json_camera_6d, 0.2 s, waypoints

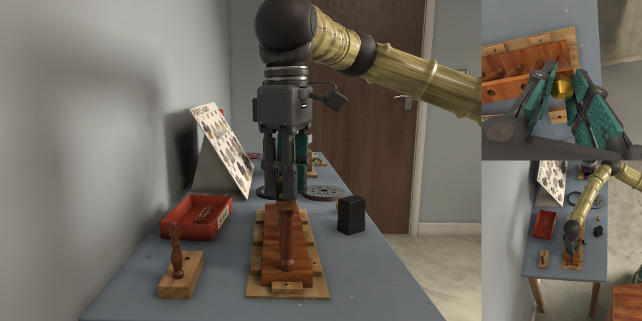R 70 34 541, 3 98 21, -54 19 -82, 24. Camera 321, -3 -98 -21
{"arm": {"position": [0.070, 0.034, 0.541], "rotation": [0.839, 0.089, -0.537, -0.543, 0.193, -0.817], "gripper": 0.024}}

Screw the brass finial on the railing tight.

{"arm": {"position": [0.070, 0.035, 0.541], "rotation": [0.509, 0.171, -0.844, -0.861, 0.128, -0.493], "gripper": 0.015}}
